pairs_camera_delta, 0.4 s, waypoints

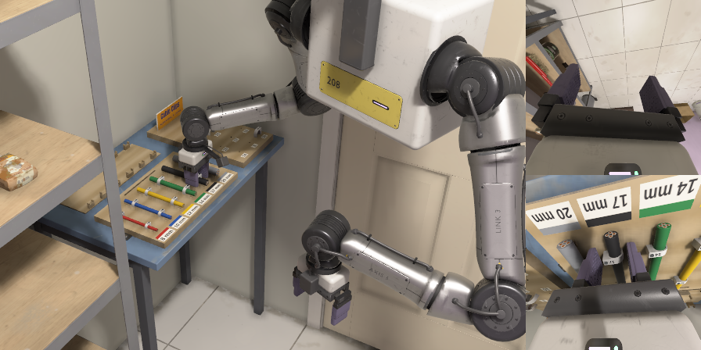R -185 5 1869, -2 82 57, -48 50 -73, 40. L 115 254 1343, -2 82 57, 66 43 -61, 94. Base. Camera 1903, 2 -82 -57

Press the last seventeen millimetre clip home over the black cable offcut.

R: position x=+0 y=-24 z=-7 rotation rx=-0.1 ry=+0.1 rz=-0.1 | L: position x=+0 y=+0 z=+0 | base forward=+0 left=+0 turn_left=+0.0
